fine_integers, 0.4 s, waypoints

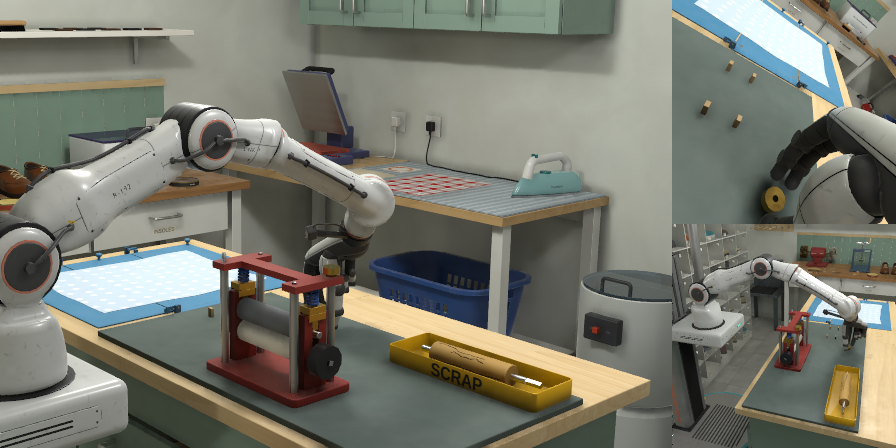R 789 135 43, 0 0 -100, 28 96 0, 40, tips 21 36 177, 34 97 178, 9 98 178, -14 57 94, -30 55 85. Base. Camera -561 -1324 660, 67 71 -21, 73 -68 1
78947,13456,4332,4366,31076,-5,4024,2136,3580,17654,3381,9706,17810,900,9761,17801,-1371,5700,9359,-3046,5534,8458,0,0,0

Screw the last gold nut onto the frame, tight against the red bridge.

78876,13474,3128,4367,31074,0,4034,2137,3519,17664,3400,9773,17773,904,9773,17805,-1379,5715,9322,-2982,5560,8396,6,8,1
